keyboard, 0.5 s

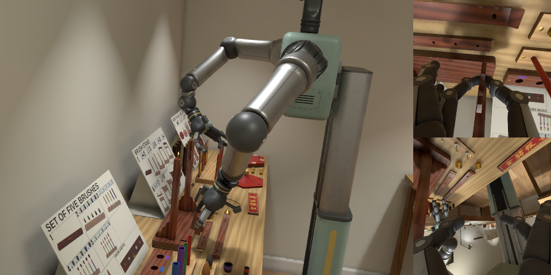R 66 483 1673, 52 70 -50, 76 -10 65, 60, tips 0 -39 137, 23 99 132, 0 38 139, -23 98 133. L 29 643 1311, -41 90 12, -18 5 -98, 1, tips 0 11 144, 23 -79 145, 0 -8 146, -23 -78 145. Base. Camera 743, 2 25 97, 100 -9 0

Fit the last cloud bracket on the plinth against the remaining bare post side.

L> a30 f12 w4 i1 x1
